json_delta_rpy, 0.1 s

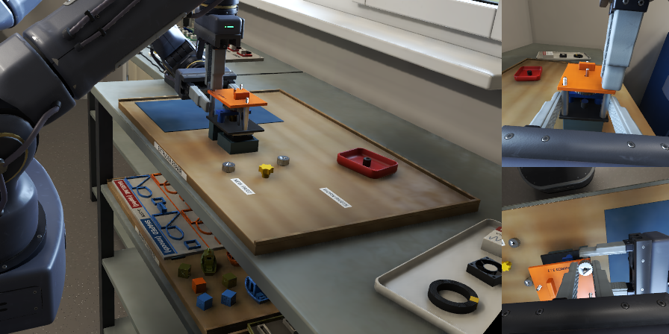R 483 113 126, 0 0 -100, 7 100 0, 19. L 510 117 80, 0 -99 -13, -100 0 0, 65. Camera 37 -844 405, 45 80 -39, 89 -46 8

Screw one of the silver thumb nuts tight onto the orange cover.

{"right": {"rotation": {"roll": 0.0, "pitch": 0.1, "yaw": -12.7}, "grip": 0.00}, "left": {"grip": 0.50}}
